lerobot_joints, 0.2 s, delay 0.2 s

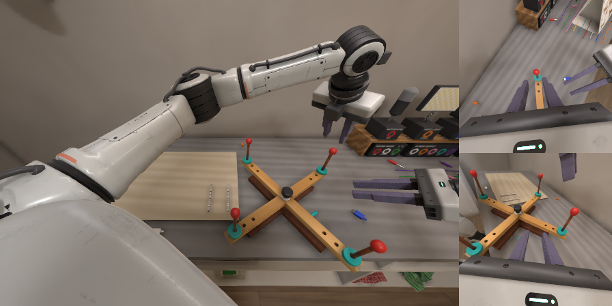R joints 79 35 -84 55 139 -71 96, 595 -103 146, -1 83 -56, 100 2 0, 35. L joints 96 12 -76 69 71 -82 -142, 651 15 266, 47 -15 -87, -31 -95 0, 38. Torso joints 350. Base. Head 36 40. Camera 139 49 528, 62 44 -64, 58 -81 0
{"right_j1.pos": 78.7, "right_j2.pos": 34.5, "right_j3.pos": -84.2, "right_j4.pos": 54.6, "right_j5.pos": 139.1, "right_j6.pos": -70.9, "right_j7.pos": 95.7, "right_grip.pos": 27, "left_j1.pos": 95.6, "left_j2.pos": 12.1, "left_j3.pos": -76.4, "left_j4.pos": 68.7, "left_j5.pos": 71.2, "left_j6.pos": -82.2, "left_j7.pos": -142.4, "left_grip.pos": 30, "t1.pos": 349.6, "forward.pos": 0.0, "left.pos": 0.0, "turn_left.pos": 0.0, "pan.pos": 35.5, "tilt.pos": 40.1}

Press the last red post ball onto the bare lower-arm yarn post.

{"right_j1.pos": 76.9, "right_j2.pos": 44.9, "right_j3.pos": -85.0, "right_j4.pos": 66.3, "right_j5.pos": 143.2, "right_j6.pos": -80.4, "right_j7.pos": 87.4, "right_grip.pos": 27, "left_j1.pos": 95.7, "left_j2.pos": 12.1, "left_j3.pos": -76.4, "left_j4.pos": 68.8, "left_j5.pos": 71.2, "left_j6.pos": -82.2, "left_j7.pos": -142.3, "left_grip.pos": 30, "t1.pos": 349.4, "forward.pos": 0.1, "left.pos": 0.0, "turn_left.pos": 0.0, "pan.pos": 35.5, "tilt.pos": 40.1}
